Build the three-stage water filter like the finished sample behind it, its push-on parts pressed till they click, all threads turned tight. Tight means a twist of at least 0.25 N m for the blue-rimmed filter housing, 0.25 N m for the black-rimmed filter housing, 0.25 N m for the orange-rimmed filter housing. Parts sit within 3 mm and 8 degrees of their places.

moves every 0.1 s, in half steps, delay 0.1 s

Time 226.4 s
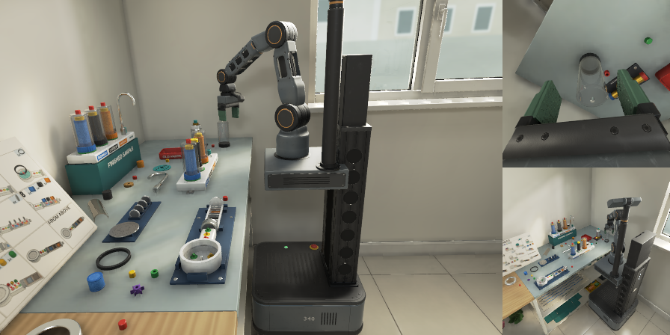C521 R475574611500600500438500422079e533484565

R471538520
R473540521502500501500
R476534520
R480526516
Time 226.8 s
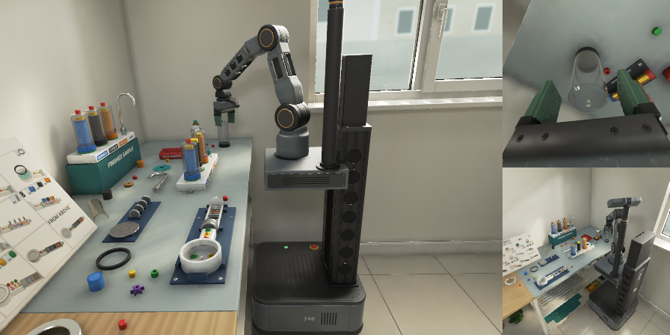C521 R469582615500600500438500421079e525487571

R486518510
R492510505
hold
R500500500
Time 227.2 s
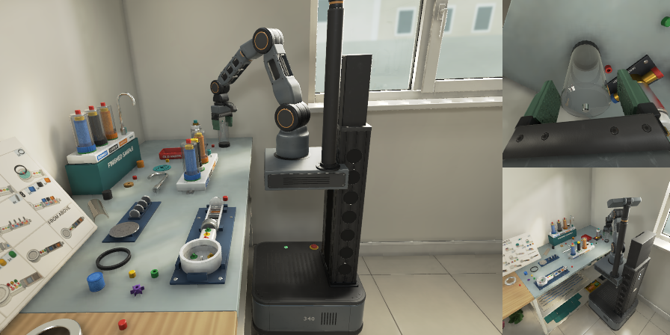C521 R466586617500600500438500421079e521489574

R500500500500500500467
hold
hold
hold
hold
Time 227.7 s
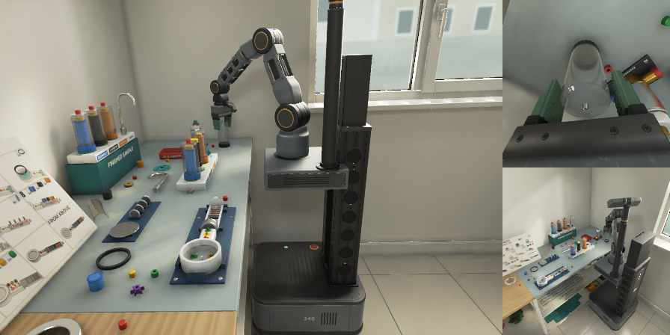C521 R466586617500600500438500421061e521489574

hold
R500502500
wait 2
R497478486500496500500
R495454466500490500500
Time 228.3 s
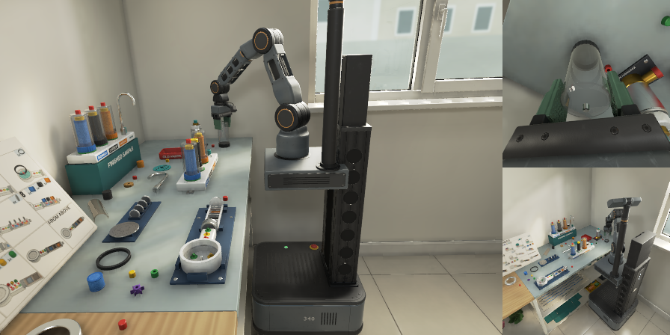C521 R466586617500600500438500421055e521489574

R490434433500476500500
R486428406500460500500
R483426391500450500500
R484428386498444499500
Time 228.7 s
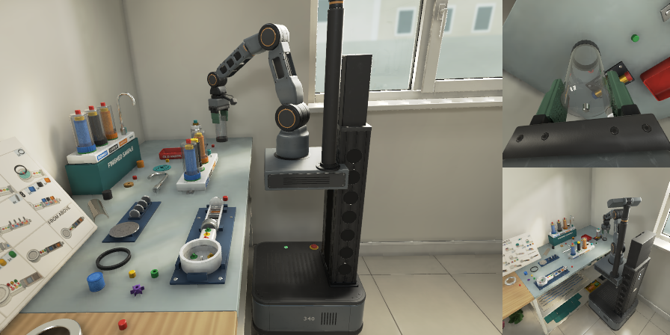C521 R464574605500600501452500412055e528485566

R483430383498440499500
R482430382498436499500
R482430382500434500500
R480430384500432500500
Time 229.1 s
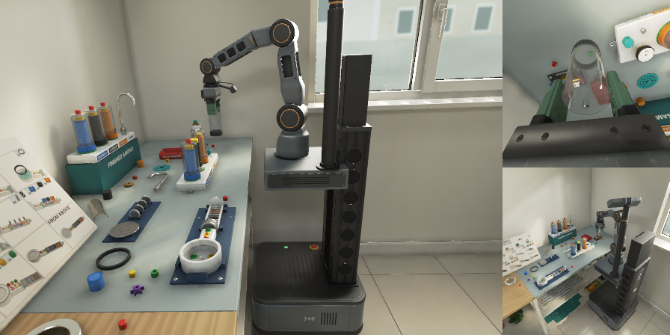C521 R460560582500600501492501400055e537483558

R482430382498432499500
R483430381498432499500
R481440380498432499500
R481452375498430499500
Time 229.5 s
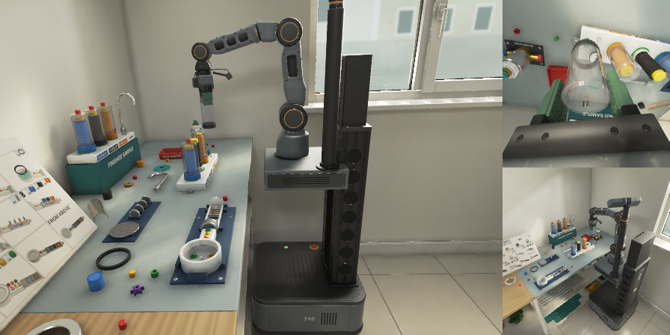C521 R456545558500600501539501408055e540483556

R478470369497430501500
R478486369499436502500
R481508380500446500500
R484526398498456499500
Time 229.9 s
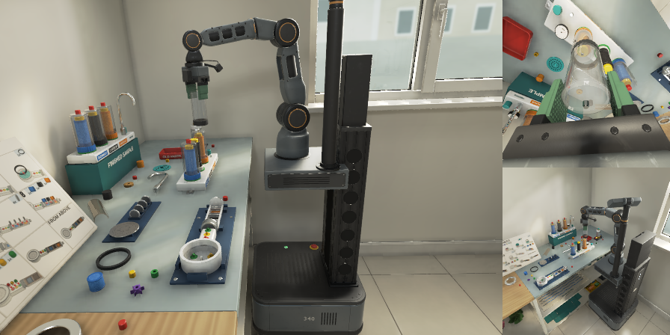C521 R452538532500600501577501436055e534484553

R487534426498472499500
R490530451499484502500
R494518475
hold
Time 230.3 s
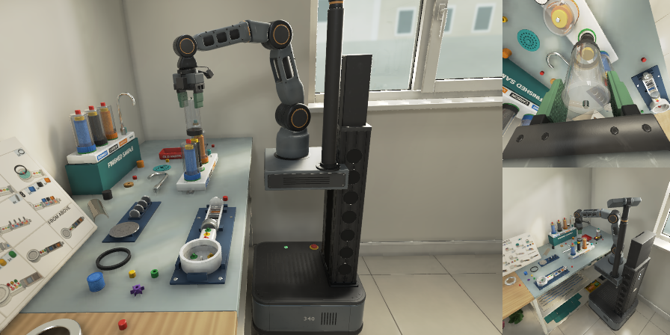C521 R450544515500600501589500455055e527485549

hold
hold
R499502497
R498504496
R498508496
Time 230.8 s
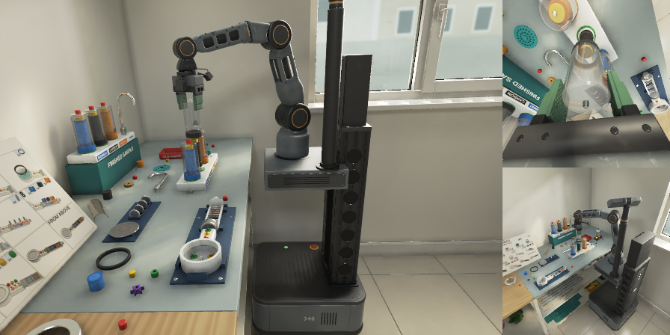C521 R449545514499600500590501456055e527486548

R498516499
R500538500
R500558500
R500570500
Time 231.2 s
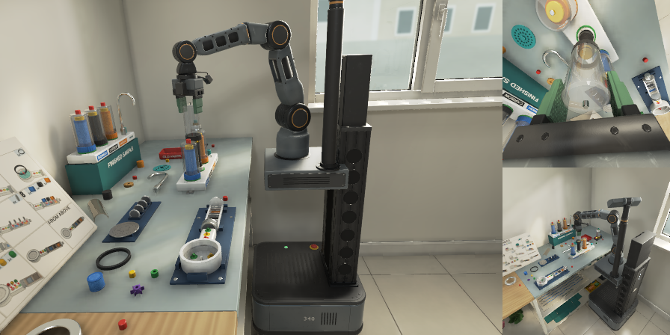C521 R449549514499600500590501456055e526486548

R500572500
R500572500
R500568500
R500554500
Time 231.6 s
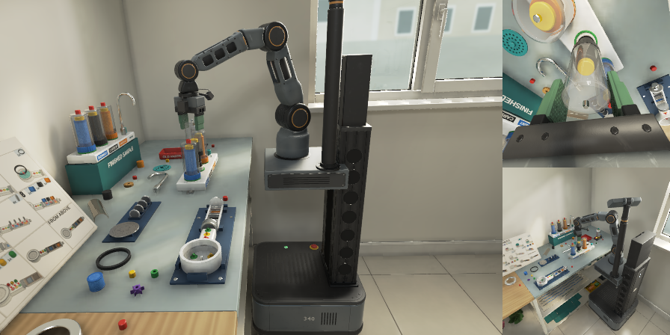C521 R449564513500600500590500456055e522487546

R500540500
R500528500
R500524500
R500516500
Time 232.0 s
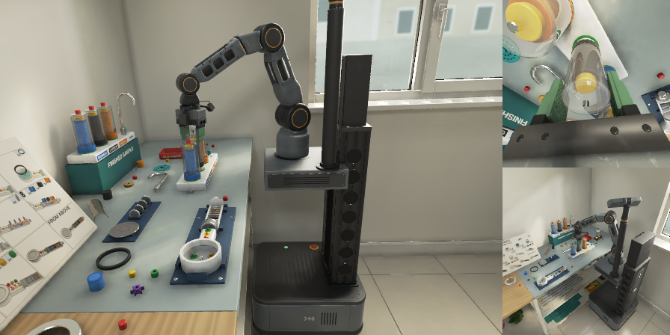C521 R449573513499600500590501456055e519488545

hold
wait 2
R501508503
R497504501
R497502501
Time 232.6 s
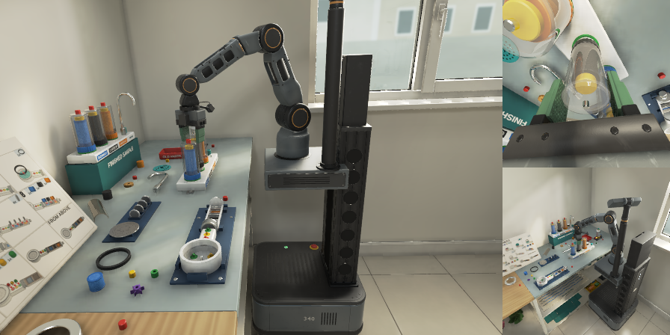C521 R449574513500600500590500456055e519488545

R500502500500500500500
hold
hold
hold
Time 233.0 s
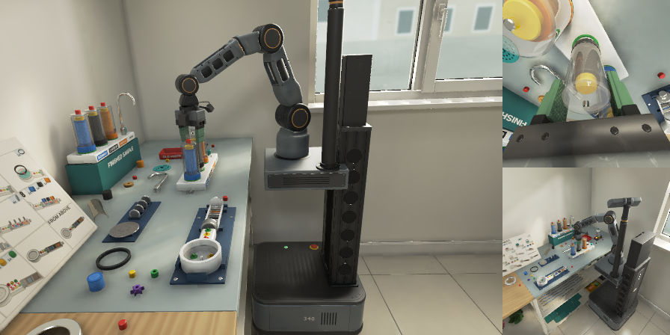C521 R449574513500600500590500456055e519488545

R500504500
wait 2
R499506502
R502504501
hold
R501506498
hold
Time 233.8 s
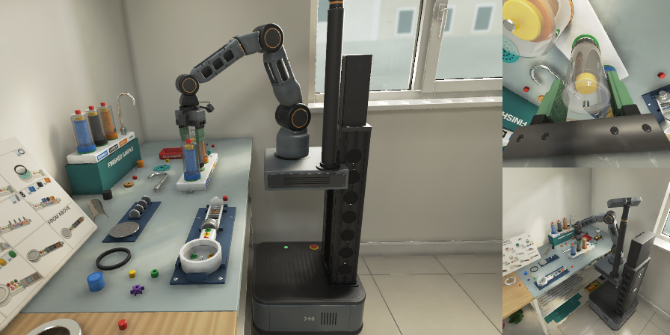C521 R449574513500600500590500456055e519488545

R498504499
hold
R499506502
R498504503
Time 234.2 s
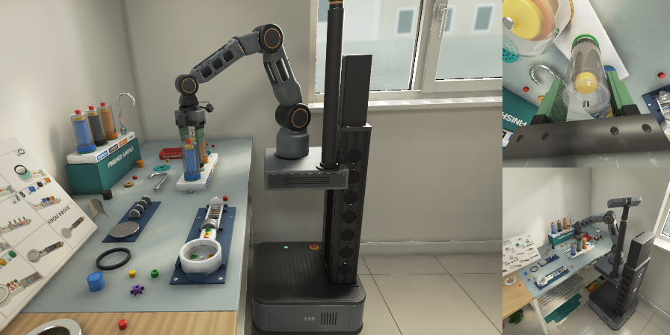C521 R449574513500600500590500456055e519488545

R500504504
R501506506
hold
R502504504
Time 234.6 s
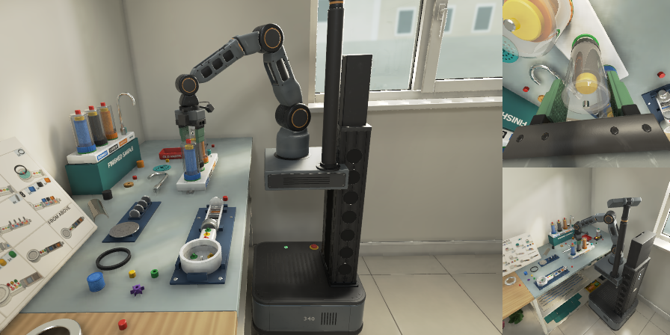C521 R449574513500600499590500455055e519488545

R504506505
R505506503
R504506500
hold
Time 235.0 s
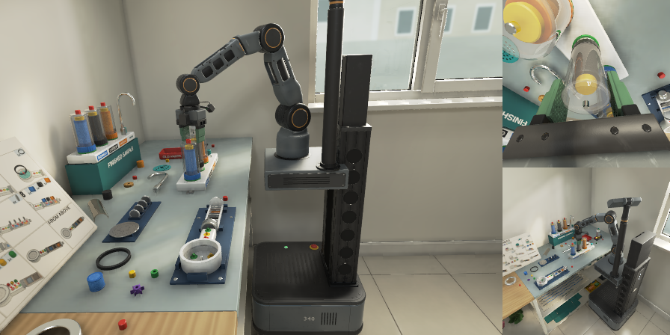C521 R449574513499600499590500455055e519488545

R502506497
hold
R503506495
R500504496
